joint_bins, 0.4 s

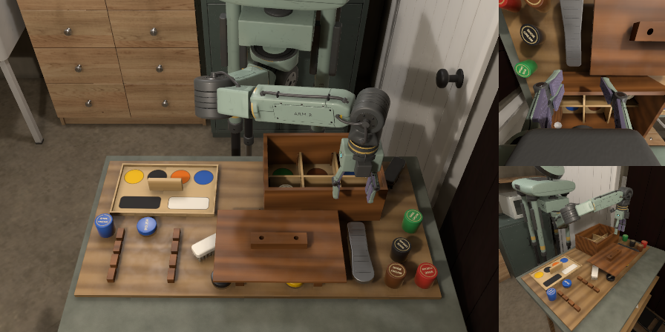R joints 24 115 -74 96 118 -102 70, 632 235 166, -1 -1 -100, 15 -99 0, 64. Torso joints 566. Base. Camera 1466 131 1097, -68 -11 -72, -15 99 -1

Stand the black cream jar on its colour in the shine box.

72 122 99 73 112 132 120 137 128 128 128 128
